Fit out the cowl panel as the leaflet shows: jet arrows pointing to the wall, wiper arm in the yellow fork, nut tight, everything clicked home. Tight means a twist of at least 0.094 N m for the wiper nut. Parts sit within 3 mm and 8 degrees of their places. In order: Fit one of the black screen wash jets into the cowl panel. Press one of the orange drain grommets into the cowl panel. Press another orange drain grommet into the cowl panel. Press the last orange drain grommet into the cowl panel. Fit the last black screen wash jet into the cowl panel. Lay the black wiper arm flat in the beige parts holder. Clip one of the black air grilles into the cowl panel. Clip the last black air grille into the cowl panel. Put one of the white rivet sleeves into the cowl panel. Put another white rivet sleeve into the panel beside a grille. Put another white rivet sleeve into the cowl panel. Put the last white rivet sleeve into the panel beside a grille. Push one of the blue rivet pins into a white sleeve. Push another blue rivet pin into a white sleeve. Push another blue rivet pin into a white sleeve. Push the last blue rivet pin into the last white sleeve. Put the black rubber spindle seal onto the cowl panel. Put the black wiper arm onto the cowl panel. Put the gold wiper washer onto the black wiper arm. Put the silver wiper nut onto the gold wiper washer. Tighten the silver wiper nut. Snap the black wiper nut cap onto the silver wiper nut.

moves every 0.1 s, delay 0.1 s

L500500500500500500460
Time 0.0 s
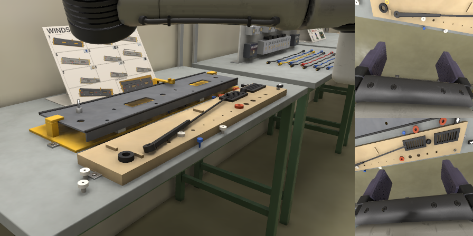C520 R542508553500600500563500577094e616496556 L492510443500600500564500577094e472499372

L502506506500498500460e500497503
L505515515500494500460e500491507
L509524524500491500500e499486512
Re500501501 L511531531500489500500e500485518
L512536535501488500460e501488524
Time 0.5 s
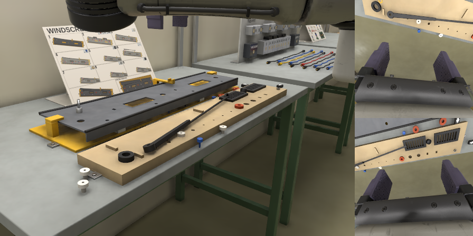C520 R542508553500600500564500577094e617495556 L495517450500600499556501583080e472496375

L513537537501487500460e502499531
L513538538501487500500e503510535
L514539538500487500500
L514538538500487500500
L514537537501487500500
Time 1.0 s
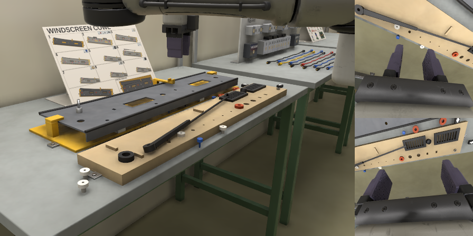C520 R542508553500600500564500577094e616496556 L502539471500600499533501594035e474499395

L514538538501487500500
L514539538501487500500
L514538538501487500500
L513538538501487500500
L513538536500487500500
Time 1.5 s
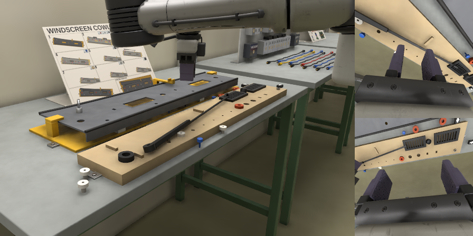C520 R542508553500600500563500577094e616496556 L509559491500600500510500599035e482511414

L513537535500487500500
L511533529500488500500
L508527521501490500500
L504518512501493500500
L502508505
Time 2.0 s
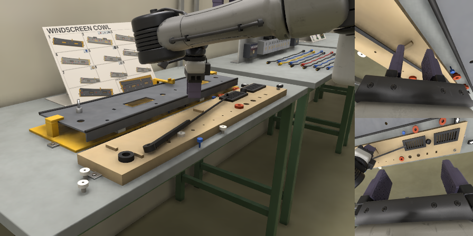C520 R542508553500600500564500577094e616496556 L514573504500600499492501600035e490519425

hold
hold
B500499499
B500493491
B500481478
B501467462
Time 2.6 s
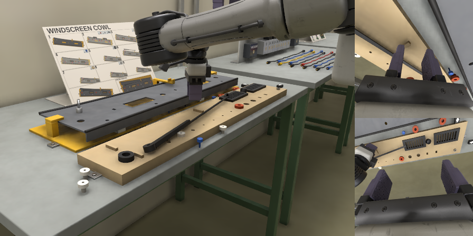C520 R543508554500600500564500577094e618496557 L515574505500600500491500600035e492520428

B502455448
B504446438
B507440431
B511436427
B514436425
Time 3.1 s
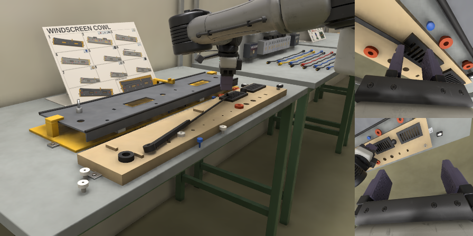C520 R586508583500600500577500563094e660496571 L549574540500600500510500599035e511520469

B517440428
B518447435
B517456445
B515466457
B511478470
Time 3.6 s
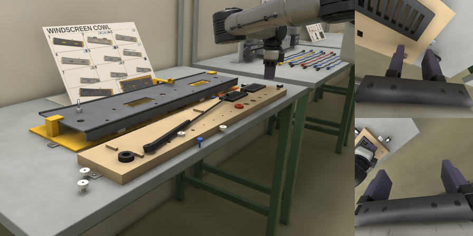C520 R644508613500600500591500542094e712496583 L598574581500600500534500594035e543520520

B506490486
hold
hold
hold
hold
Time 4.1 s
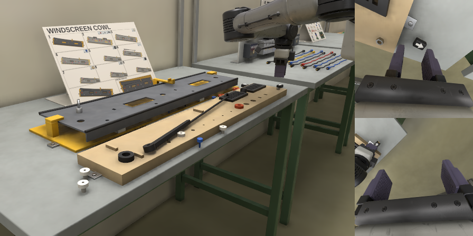C520 R655508617500600500593500538094e722496585 L607574588500600500539500592035e550520531

hold
hold
hold
hold
L501501501500508500500
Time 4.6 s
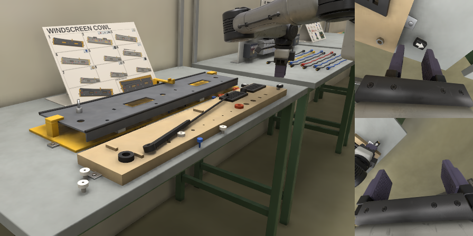C520 R656508617500600500593500537094e722496585 L608574588500600500539500592035e550520531

L501501501500516500500
L501502501500522500500
L501502501500526500500
L501502502500528500500
L501502502500528500500
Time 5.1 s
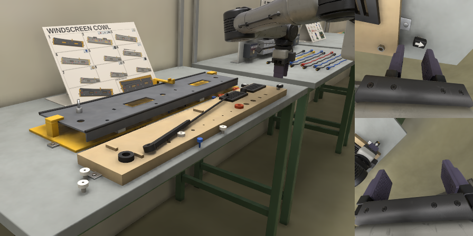C520 R656508617500600500593500537094e722496585 L608575589500600500569500573035e551520531

L501502502500528500500e502496502
L501502501500528500500
L500502502500528500500
L501503501500528500500
L501503501500528500500
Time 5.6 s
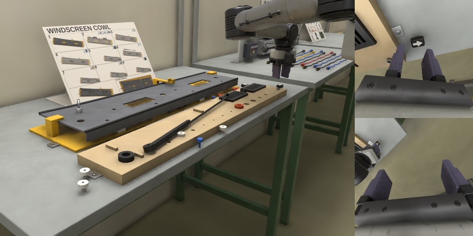C520 R656508617500600500593500537094e722496585 L609576589500600500594500535035e552519532

L501502502500528500500e502496502
L501502502500527500500
L501502502500527500500
L501502501500528500500
L502502501500528500500
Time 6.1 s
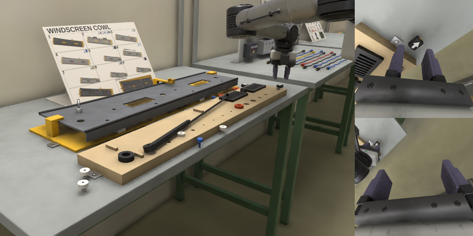C520 R656508617500600500593500537094e722496585 L609578590500600500599500485035e553518533

L502502502501528500500
L501502502500527500500e502496502
L500502502500524500500
L500503501500520500500
L501511500500512500500
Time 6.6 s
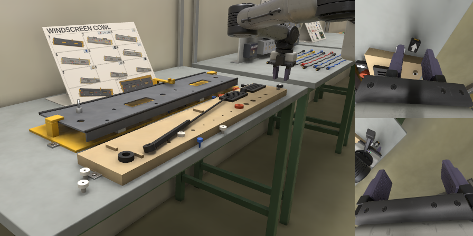C520 R656508617500600500593500537094e722496585 L610579591500600500578500437035e554517534

L501518500
R500500500 L500520500
L500515500500500500465
L500509499
L500503500
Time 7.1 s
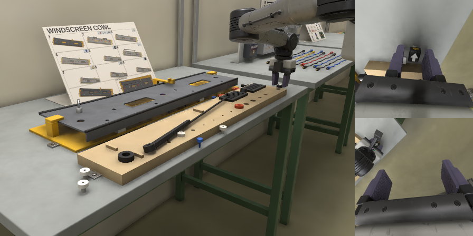C520 R656508617500600500593500537094e722496585 L610586591500600500573500432035e556521533

hold
hold
hold
hold
hold
L500487500
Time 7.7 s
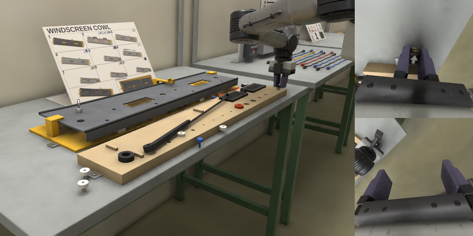C520 R656508617500600500593500537094e722496585 L610587591500600500573500432019e556521533

L500474500e495484502
L500464500e493478502
L497464499500499500500e491479501
L486470491500496500500e480484494
L473479481500492500500e468489486
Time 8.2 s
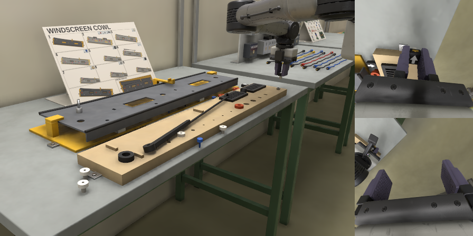C520 R656508618500600500593500537094e722496585 L608571590500600500575500434019e551512533

L461488474500489500500e459493478
L456495470499487500500e455494472
L454499468499486499500
L454500468499486500500
L453500468500486500500
